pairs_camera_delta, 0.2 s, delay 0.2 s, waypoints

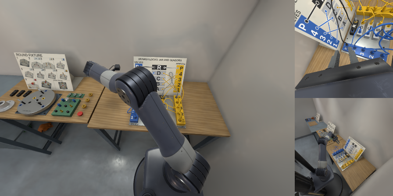R -140 -94 676, 59 21 78, 49 68 -55, 30. Base. Camera 662, 0 -63 -78

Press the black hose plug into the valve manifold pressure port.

position x=+34 y=+38 z=+93 rotation rx=+0.3 ry=+10.6 rz=+13.4 | base forward=+0 left=+0 turn_left=+0.0
